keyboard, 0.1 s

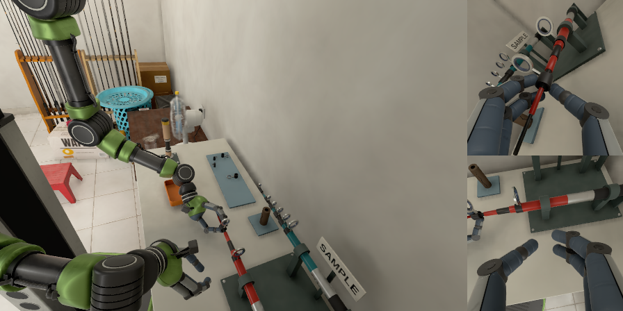R -29 571 266, 61 78 16, 29 -3 -96, 19, tips 0 -18 145, 12 18 147, -12 18 147. L 18 668 478, 80 3 -60, -35 84 -42, 8, tips 0 13 145, 12 -18 147, -12 -6 144. Base. Camera 747, 5 61 79, 100 -9 0

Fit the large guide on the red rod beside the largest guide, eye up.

R> x1 L> d3 s6 l1 x8
